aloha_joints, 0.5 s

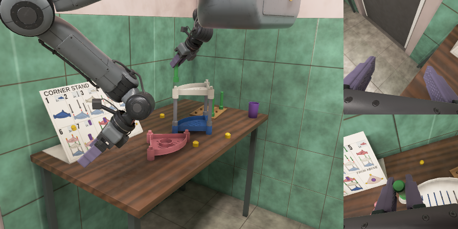R joints 92 56 -118 134 -52 -61 -25, 459 -235 1059, 72 -4 -69, -6 -100 0, 21. L joints 64 55 -134 124 -42 -91 8, 275 364 883, 56 45 -70, 62 -78 0, 94. Torso joints 622. Base. Camera -385 782 1245, 62 -72 -31, -76 -65 1
[1.118, 0.953, -2.347, 2.168, -0.729, -1.586, 0.140, 1.00, 1.607, 0.977, -2.058, 2.340, -0.899, -1.069, -0.428, 0.22, 0.622, 0.000, 0.000, 0.000]

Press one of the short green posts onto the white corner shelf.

[1.119, 0.952, -2.348, 2.169, -0.729, -1.585, 0.142, 1.00, 1.585, 0.982, -2.091, 2.338, -0.764, -1.091, -0.560, 0.00, 0.622, 0.000, 0.000, 0.000]
